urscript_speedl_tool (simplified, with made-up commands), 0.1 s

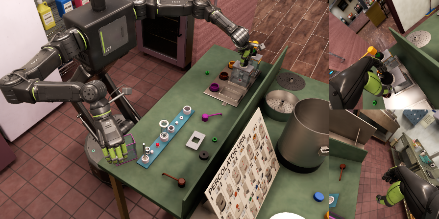R -161 802 566, 0 100 -1, 47 -1 -88, 50, tips 15 14 124, 21 79 125, 4 80 125, -12 80 122, -27 82 109. L 406 904 1197, 1 100 1, -57 1 -82, 45, tips 15 -17 124, 24 -77 126, 6 -76 125, -10 -40 66, -21 -39 60. Base. Camera 1066, -1 73 69, 100 1 0

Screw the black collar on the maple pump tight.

right: speedl(in_tool([0.000, 0.000, 0.000, 0.00, 0.00, 0.00]), a=5)
right: rq_move(121)
right: set_thumb([0.000, 0.000, 0.000])
right: set_index([0.000, 0.000, 0.000])
right: set_middle([0.000, 0.000, 0.000])
right: set_ring([0.000, 0.000, 0.000])
right: set_little([0.000, 0.000, 0.000])
left: speedl(in_tool([0.000, 0.000, 0.000, 0.00, 0.01, -0.21]), a=5)
left: rq_move(163)
left: set_thumb([0.000, 0.000, 0.000])
left: set_index([0.000, 0.000, 0.000])
left: set_middle([0.000, 0.000, 0.000])
left: set_ring([0.000, 0.000, 0.000])
left: set_little([0.000, 0.000, 0.000])
set_base([0.000, 0.000, 0.00])
